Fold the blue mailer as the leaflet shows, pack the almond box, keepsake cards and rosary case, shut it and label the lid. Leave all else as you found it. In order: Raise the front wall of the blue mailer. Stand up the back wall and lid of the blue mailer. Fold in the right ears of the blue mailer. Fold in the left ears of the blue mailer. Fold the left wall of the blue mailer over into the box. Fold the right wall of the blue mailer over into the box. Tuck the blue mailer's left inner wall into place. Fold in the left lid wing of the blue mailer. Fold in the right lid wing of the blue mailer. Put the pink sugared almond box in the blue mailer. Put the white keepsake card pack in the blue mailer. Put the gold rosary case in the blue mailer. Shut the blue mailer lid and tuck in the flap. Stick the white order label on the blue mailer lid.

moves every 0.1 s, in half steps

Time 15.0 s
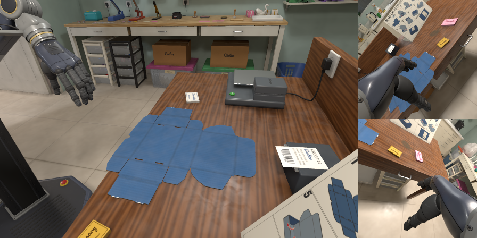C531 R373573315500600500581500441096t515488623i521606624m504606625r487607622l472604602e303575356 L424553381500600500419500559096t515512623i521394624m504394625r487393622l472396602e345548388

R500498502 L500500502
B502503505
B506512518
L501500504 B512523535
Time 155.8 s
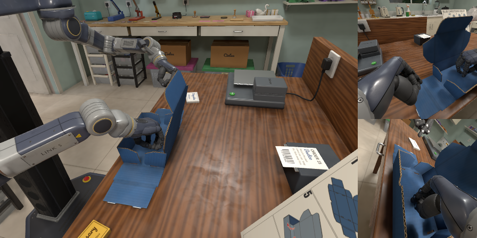C531 R472603386511599511565484574000t512542619i523545624m502549623r487551622l473553609e391572315 L487581444490578439410520540000t521456580i517453624m506456575r490460567l478462560e406555532

L495498503509520473500
L495498505509520475500
L495498505509520475500
L495498503509520473500
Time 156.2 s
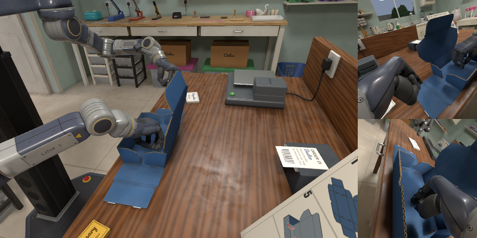C531 R472603386511599511565484574000t512542619i523545624m502549623r487551622l473553609e391572315 L486581445498583445423534555000t521456580i517453624m506456575r490460567l478462560e404559530

L497498504509520473500
L497498506509520473500
L497498506509520473500
L495498505509520475500e497510493
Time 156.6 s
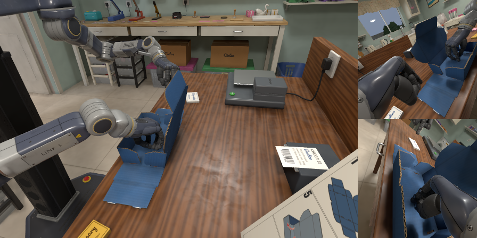C531 R472603386511599511565484574000t512542619i523545624m502549623r487551622l473553609e391572315 L486581447508586450441545568000t521456580i517453624m506456575r490460567l478462560e403563528

L495500505509522475500
L497502506507522475500
Rm499505504 L499506506504522480500
L501510508501524484500
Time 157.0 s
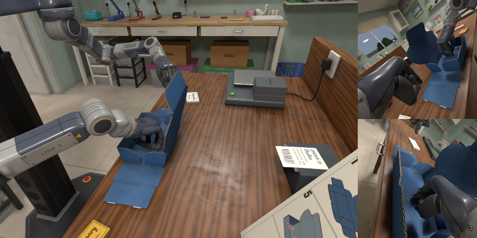C531 R472603386511599511565484574000t512542619i523545624m502549623r487551622l473553609e391572315 L485581449515586452462550578000t521456580i517453624m506456575r490460567l478462560e403566526

Ri500502501 L504518509498528487500
L508522510497532493500e536500490
L510526510494532497500e546492492
L510528512492532499500
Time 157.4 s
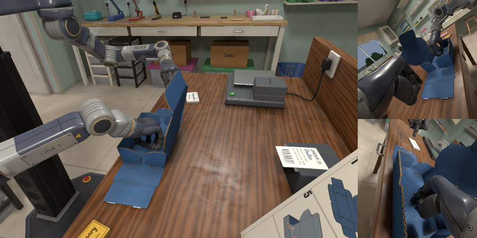C531 R472602386511599511565484574000t512542619i523546624m502549624r487551622l473553609e390572315 L487586451509584446485555582000t521456580i517453624m506456575r490460567l478462560e410566523

Rt499500501 L510528512492534499500
L512528512492534499500
L512530512494532501500
L510528510494532501500
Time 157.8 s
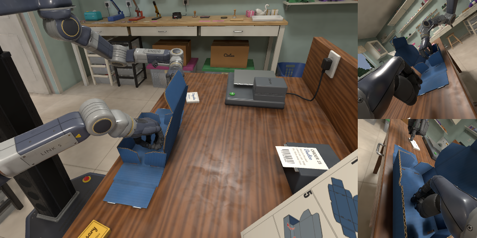C531 R472602386511599511565484574000t511542620i523546624m502549624r487551622l473553609e390572315 L489592453495580440506560580000t521456580i517453624m506456575r490460567l478462560e423565518

Ri500501500 L507518505496522499500
hold
hold
Rt500499500 L500500500500500500500
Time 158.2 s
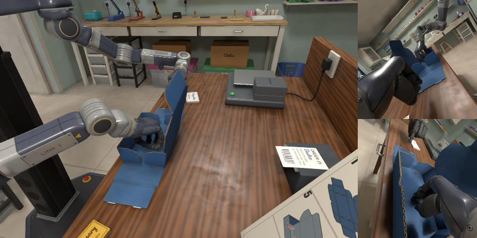C531 R472602386511599511565484574000t511542620i523547624m502549624r487551622l473553609e390572315 L489594454489579439514562577000t521456580i517453624m506456575r490460567l478462560e428563516

L500500500
hold
R496528491497498504500 L498512498
R495528485497496504500 L498526498
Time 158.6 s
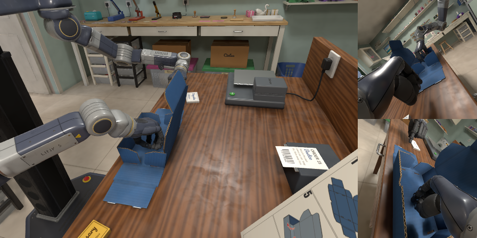C531 R472602386511599512565484574000t512542620i523547624m502549624r487551622l473553609e390572315 L489595454489579439514562577000t521456580i517453624m506456575r490460567l478462560e429564515

R495528483 L500522498e502500498
R497528485497498506500i499499500e499498496
Rt500508497i498494498m499500501
Rt501518492i498489495m500497500 L499498496
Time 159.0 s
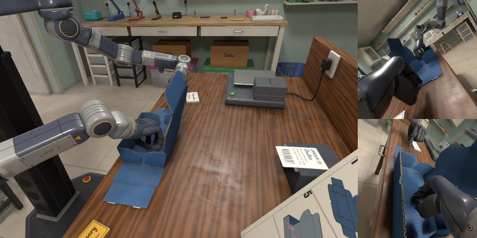C531 R472602386511599513563483576000t512543620i523548625m502551624r487551622l473553609e390571314 L489598454489578439514562577000t521456580i517453624m506456575r490460567l478462560e429564515

Rt502523489i498486493m500495499
Rt501512495i497492497m500498501
Rt500502499i500499500m500500502 L497512493
Rt500494502i503504502m500501503 L496526489
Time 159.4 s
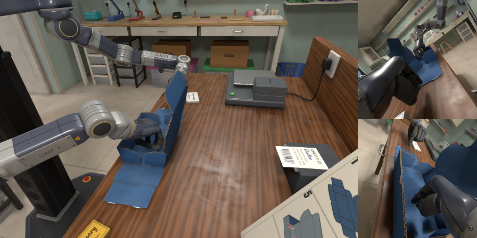C531 R472603386511599512563483576000t511548618i521544624m501552624r487551622l473553609e390571314 L489599454489579439514562577000t521456580i517453624m506456575r490460567l478462560e429564515

Ri501503501 L498532489
Rt499495501 L497530491
Ri501503501 L498518489
Rm499502503 L497508483
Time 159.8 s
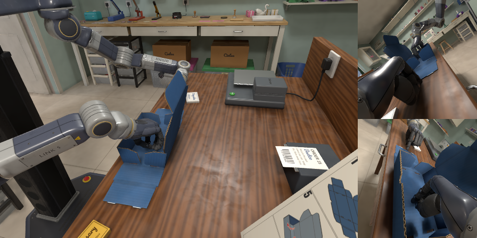C531 R472603386511599512563484576000t510545619i522544623m502551624r487551622l473553609e390571314 L489604452489578439514562577000t521456580i517453624m506456575r490460567l478462560e429566513

L494508477
Rt499496501 L494508477i500498501
L495510481i499497501
Ri502504502 Li499495502
